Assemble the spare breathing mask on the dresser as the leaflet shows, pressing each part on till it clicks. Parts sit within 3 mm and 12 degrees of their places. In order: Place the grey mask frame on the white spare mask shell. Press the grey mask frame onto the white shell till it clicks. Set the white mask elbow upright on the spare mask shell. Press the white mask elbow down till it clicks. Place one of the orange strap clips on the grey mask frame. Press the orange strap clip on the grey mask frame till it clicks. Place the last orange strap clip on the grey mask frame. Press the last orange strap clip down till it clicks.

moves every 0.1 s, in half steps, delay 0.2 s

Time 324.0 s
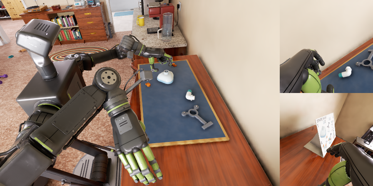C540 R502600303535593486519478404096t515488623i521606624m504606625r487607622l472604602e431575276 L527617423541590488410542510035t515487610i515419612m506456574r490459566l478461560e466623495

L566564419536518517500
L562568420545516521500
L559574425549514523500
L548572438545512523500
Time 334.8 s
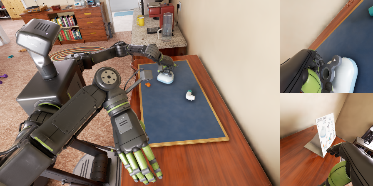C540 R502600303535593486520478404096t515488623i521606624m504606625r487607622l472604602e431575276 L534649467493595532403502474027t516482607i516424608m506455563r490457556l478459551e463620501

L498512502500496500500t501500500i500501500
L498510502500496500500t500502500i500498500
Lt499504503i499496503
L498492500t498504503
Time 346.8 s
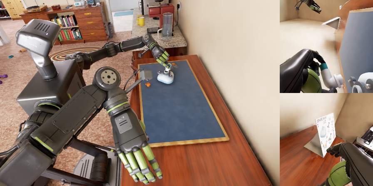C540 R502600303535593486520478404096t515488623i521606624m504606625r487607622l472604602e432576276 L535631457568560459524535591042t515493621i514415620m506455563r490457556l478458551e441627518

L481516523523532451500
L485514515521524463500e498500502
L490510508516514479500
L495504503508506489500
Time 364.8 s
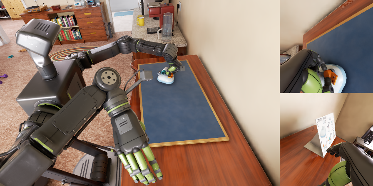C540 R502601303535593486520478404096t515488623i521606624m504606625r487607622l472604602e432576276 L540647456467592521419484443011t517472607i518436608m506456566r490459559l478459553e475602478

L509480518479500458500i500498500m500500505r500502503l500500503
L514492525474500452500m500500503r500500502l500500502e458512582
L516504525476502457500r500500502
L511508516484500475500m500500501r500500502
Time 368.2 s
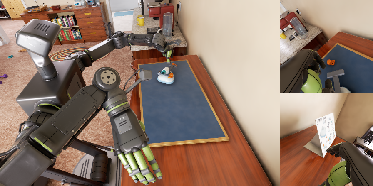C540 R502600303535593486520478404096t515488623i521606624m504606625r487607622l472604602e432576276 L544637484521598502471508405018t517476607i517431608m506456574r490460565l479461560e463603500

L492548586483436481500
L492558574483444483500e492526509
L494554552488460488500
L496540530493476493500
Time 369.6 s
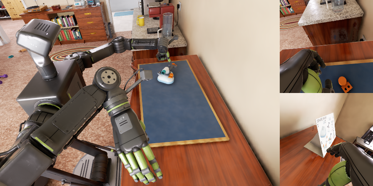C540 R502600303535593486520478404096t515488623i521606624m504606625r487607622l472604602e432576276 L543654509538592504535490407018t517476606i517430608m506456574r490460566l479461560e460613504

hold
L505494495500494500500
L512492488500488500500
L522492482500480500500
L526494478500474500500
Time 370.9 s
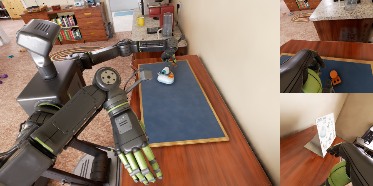C540 R502600303535593486520478404096t515488623i521606624m504606625r487607622l472604602e431576276 L550653503536592513554491416018t517476606i517430608m506456574r490460566l479461560e471612488

L505508505494498497500
L512520510491498492500
L514530511491500492500
L510536510493500495500
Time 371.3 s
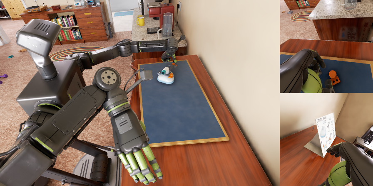C540 R502600303535593486520478404096t515488623i521606624m504606625r487607622l472604602e432576276 L551654504537592511554488417018t517476606i517430608m506456574r490460566l479461560e471612488

L505530505494500497500
L500516502
L498506500
hold
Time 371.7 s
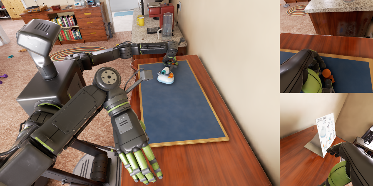C540 R502600303535593486520478404096t515488623i521606624m504606625r487607622l472604602e432576276 L554661505540591506554482418018t517476606i517430608m506456574r490460566l479461560e472615487

hold
hold
L498500500507498503500t500495500i500504500
L498500500513498508500
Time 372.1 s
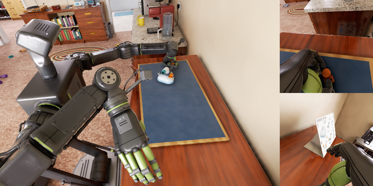C540 R502600303535593486520478404096t515488623i521606624m504606625r487607622l472604602e432576276 L553661505541591507554482418018t517476606i517430607m506456574r490460566l479461560e472616487

L498500500511500506500i500505500
Lt501498500i501505500
Li500499500
Lt500502500i500501500
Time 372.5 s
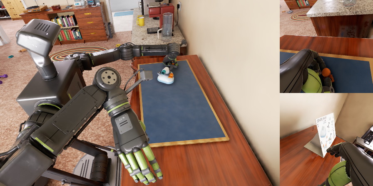C540 R502601303535593486520478404096t515488623i521606624m504606625r487607622l472604602e432576276 L554662505537592513555490417012t517472606i517434608m506456574r490460566l479461560e473616483

Lt500499499i500503499m500500499r500500499l500500499
Lt500497499i501506498m500500497r500500497l500500497
Lt500495498l501500497
Lt500494498i501507497m500500497r500500497
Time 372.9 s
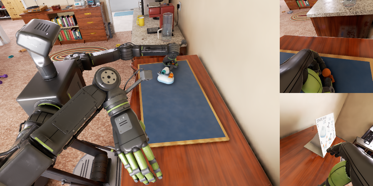C540 R502600303535593486520478404096t515488623i521606624m504606625r487607622l472604602e432576276 L553662506537592513555490417012t517473606i517435608m506456573r490460565l479461559e473616484

Lt500495498i501506498m500500497r500500497l501499497
Lt500497499i501504499m500500497
Lt500498499m500500497r500500497
Lm500500497r500499498l500499498
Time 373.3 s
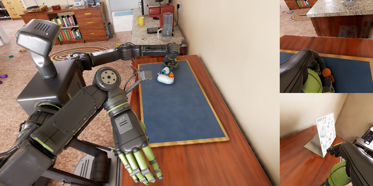C540 R502600303535593486520478404096t515488623i521606624m504606625r487607622l472604602e432576276 L553662505537592513555490417012t517472606i518435608m506456569r490460561l479460556e473616484

hold
Lm500500499r500498499
L496500501
hold
L495500503
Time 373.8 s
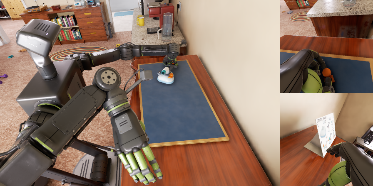C540 R502600303535593486520478404096t515488623i521606624m504606625r487607622l472604602e432576276 L553662505537592513555490417012t518472606i518435608m506456566r490459559l478459553e473616484

hold
Lt500497499i500505498
Lt499496499i500506498m500499498r500499499l500500499
L496496501t500495498i501507497r500499498l500500498
L496486499500502500500t500494498m500499498
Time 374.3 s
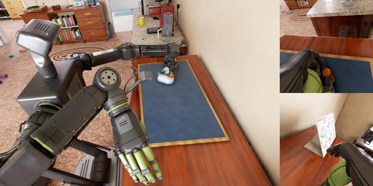C540 R502600303535593486520478404096t515488623i521606624m504606625r487607622l472604602e431576276 L553662506537592513555490417012t518472606i518435608m506456566r490458559l479459553e473616484

L491466492500512502500t500495498m500500498l500499499
L481442480499524504500t500497498i500504498m500500499e480472543
L468432466499536506500i500503499m500500501r500500501l501500501e465466559
L454434451497548507500
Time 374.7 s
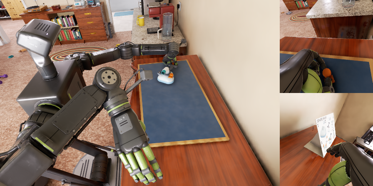C540 R502601303535593486520478404096t515488623i521606624m504606625r487607622l472604602e432576276 L553659505537592512552490415012t517472607i518435608m506455564r490457557l478459552e472615486

L444444439497558507500i501504498
L439454432497564506500t500496498i501505498
L436468429495568503500i501506498m500500499r499500499l500500499
L438476427492568499500t501495498
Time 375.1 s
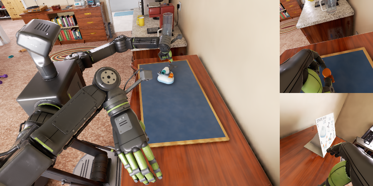C540 R502600303535593486520478404096t515488623i521606624m504606625r487607622l472604602e431576276 L545647496535594501526491404012t517472607i517435608m506455565r490457558l479459552e463609500

L440488430493566497500t501494497i501507497m500500498r500499498e446502549
L445502435493564495500e447508545
L455512447493552495500l500499499e457512533
L470516464493536495500e467514524
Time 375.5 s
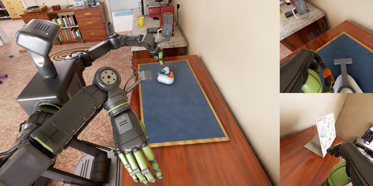C540 R502600303535593486520478404096t515488623i521606624m504606625r487607622l472604602e432576276 L530641478529594480472488405012t517472607i518435608m506455564r490457557l478459552e452609512

L485512481496522497500e481508513
Lt501496498i501505498
L496500499498502500500t500498499i500504499m500500501r500501501l501501501
Lm500500502r500501502l501501502
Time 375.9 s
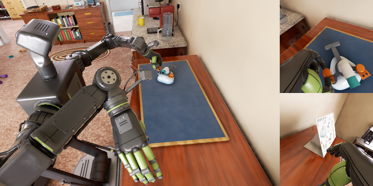C540 R502600303535593486520478404096t515488623i521606624m504606625r487607622l472604602e432576276 L524644470525592469447486416012t517472607i517435608m506455563r490457556l478458551e445611518

Lm500501503
L499496494500500498500r500501502l500501502
L497492485503500496500
L496490477503502494500
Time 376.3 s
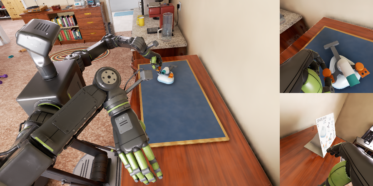C540 R502600303535593486520478404096t515488623i521606624m504606625r487607622l472604602e432576276 L523644470524591467445485418012t518472607i517435608m506455564r490458557l479459552e444611518

L495488475503502494500
L495496481503502494500
L499512496
L499524506500500500500
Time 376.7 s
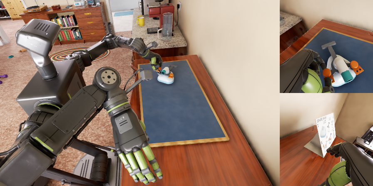C540 R502600303535593486520478404096t515488623i521606624m504606625r487607622l472604602e432576276 L523643465527591469444489418012t517472607i517435608m506456566r490458559l478460553e446611517

L500524510
L500520508
L499510504
L498502500
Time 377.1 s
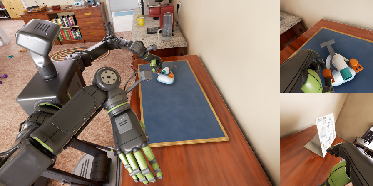C540 R502600303535593486520478404096t515488623i521606624m504606625r487607622l472604602e432576276 L523646465528591470443490418012t517472607i517435608m506456566r490458559l478460553e445613517

hold
hold
hold
hold
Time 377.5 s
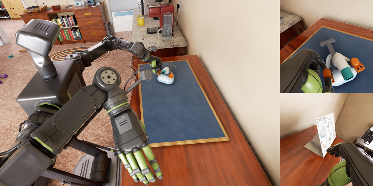C540 R502600303535593486520478404096t515488623i521606624m504606625r487607622l472604602e432576276 L523648466528591469443490418012t517472607i517435608m506456566r490458559l478460553e445613517

hold
L498498500
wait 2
L498498500500498500500t500499499i500502499
L498498498500496500500t500499500i500501500
L498496500500496500500t500502500i500498500
L500494500t500505501i500496500
L500484500502498500500t499509500i499490500m500500502r500500502l500500502
L499474504505496505500t499506500i499492500m500500505r500502503l501501503
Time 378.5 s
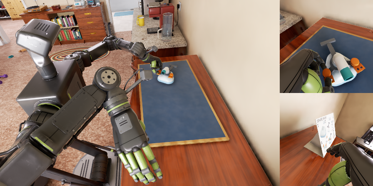C540 R502600303535593486520478404096t515488623i521606624m504606625r487607622l472604602e432576276 L523648466528591470445490417012t517473607i517435609m506456566r490458559l478460553e446613517

L508474514521488518500t499503499i499495499m500500506r500502503l501502503
L515482519537480531500m500500506r500502503l501501503e568460441
L519492520542478538500r500500502l500500502e572452430
L515500519536480537500i500501500r500500502l500500502e557452435
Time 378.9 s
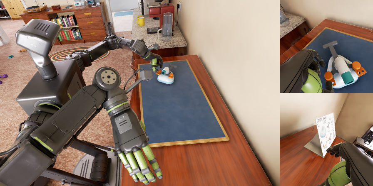C540 R502600303535593486520478404096t515488623i521606624m504606625r487607622l472604602e432576276 L524644468524594477449492414024t516480607i516426608m506456570r491460562l479461556e450611514

L508500512520488524500m500500501r500500502e532468459
L499498506507494507500l500500502e511488484
hold
Lr499499501
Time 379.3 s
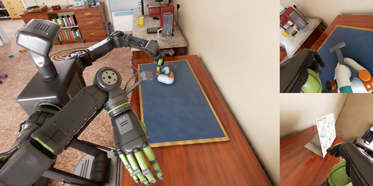C540 R502601303535593486520478404096t515488623i521606624m504606625r487607622l472604602e432576276 L527644472501600503462503408024t516480607i516427608m506456574r491460564l479461558e462602501

hold
hold
L500500500
hold
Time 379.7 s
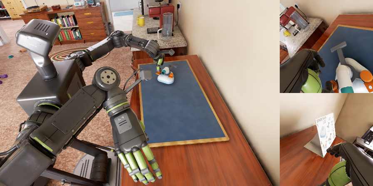C540 R502600303535593486519478404096t515488623i521606624m504606625r487607622l472604602e432576276 L526644472502600503463504407024t516480607i516427608m506456574r490460565l479461560e462602501

hold
L498498502
hold
hold
L498504502
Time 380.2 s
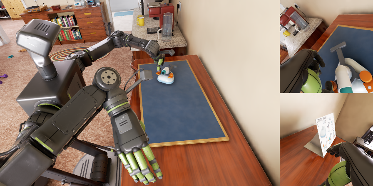C540 R502600303535593486520478404096t515488623i521606624m504606625r487607622l472604602e432576276 L527644472502600503463504407024t516480607i516427608m506456574r490460566l478461560e462602501

L498512502e500498500
L498518500e500492498
L498518500e500494498
L498522500e502504498
L498530500t501501501e505510497
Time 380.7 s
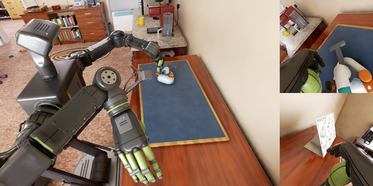C540 R502600303535593486520478404096t515488623i521606624m504606625r487607622l472604602e432576276 L527646472502600503463504407023t516480606i516427608m506456574r490460566l478461560e462601501

L500536502
L499540504t502503503
Lt503504503
Lt504505504
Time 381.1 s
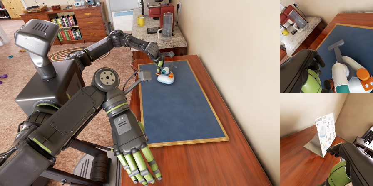C540 R501600303535593486519478404096t515488623i521606624m504606625r487607622l472604602e432576276 L527647471503600502463503407021t515477604i516427608m506456574r490460566l478461560e462601501

Lt504506505
Lt504507505
Lt504507505
L499530504t505508506
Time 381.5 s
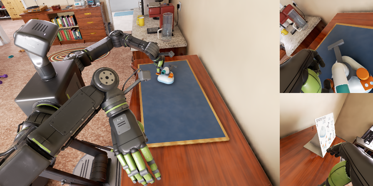C540 R501600303535592486519478404096t515488623i521606624m504606625r487607622l472604602e432575277 L527647471503600501463502407020t515476604i516427608m506456574r490460566l478461560e462601501

L500518502
L496492497502500500500t504508505e499478496
L491462492501502496500t504508505e491448496
L478424486502502488500e478426500
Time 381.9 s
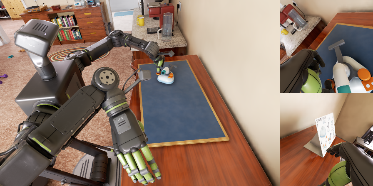C540 R501600303535593486520478404096t515488623i521606624m504606625r487607622l472604602e432576277 L527647472502600501463502407022t516478605i516427608m506456574r490460566l478461560e461601501

L459396482504500480500t498498498e463410503
L437394476502500476500t497495497e449402503
L426404470503500474500t497495497e441404501
L417422466502500480500t498497498e442416495
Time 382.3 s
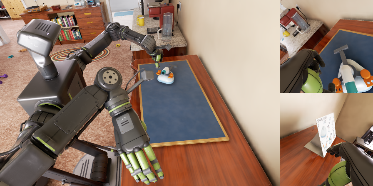C540 R503601303535593486520478404096t515488623i521606624m504606625r487607622l472604602e432576276 L524636470507600501462504408029t520486610i516427608m506456574r490460566l478461560e457586502

L417442464500500488500e445426488
L432464471499500494500e456442486
L453478479e473466491
L476490489e491486496
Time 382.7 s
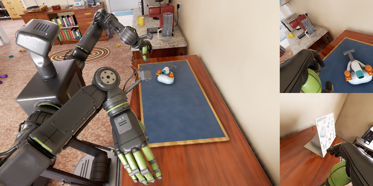C540 R502600303535593486519478404096t515488623i521606624m504606625r487607622l472604602e432576276 L507617462525597503463512408024t516480607i516427608m506456574r490460566l478461560e444568501

L492496499500500500500
L498498502
hold
hold
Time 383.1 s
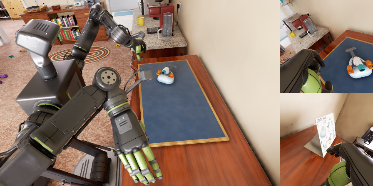C540 R502600303535593486520478404096t515488623i521606624m504606625r487607622l472604602e432575277 L501614459526597503464512408023t516480606i516427608m506456574r490460566l478461560e440563500

hold
hold
hold
hold
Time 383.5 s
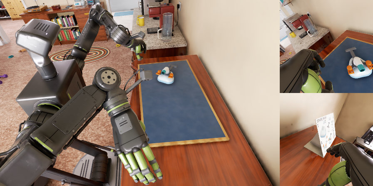C540 R502600303535593486520478404096t515488623i521606624m504606625r487607622l472604602e432576276 L501614459526597503464512408023t516480606i516427608m506456574r490460566l478461560e440563500

hold
hold
hold
hold
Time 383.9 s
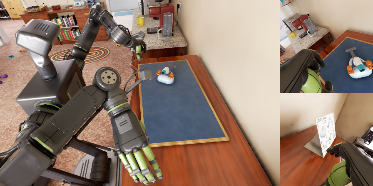C540 R502600303535593486520478404096t515488623i521606624m504606625r487607622l472604602e432576276 L501614459526597503464512408023t516480606i516427608m506456574r490460566l478461560e440563500

hold
hold
hold
hold
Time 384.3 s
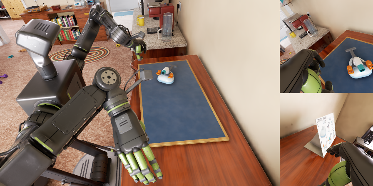C540 R502600303535593486520478404096t515488623i521606624m504606625r487607622l472604602e432576276 L501614459526597503464512408023t516480606i516427608m506456574r490460566l478461560e440563500

done
